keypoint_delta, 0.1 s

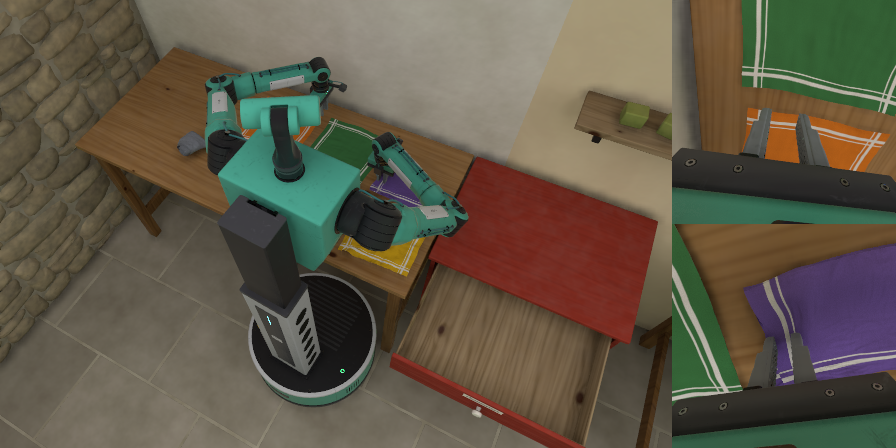R 125 1572 1163, 0 100 0, 85 0 -52, 16. L -104 1465 1438, 1 100 0, -47 1 -88, 28. Base. Camera 2385, -3 85 52, 100 4 0

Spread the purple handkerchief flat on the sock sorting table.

R504503498504500496494500502 L500500500 B500500500
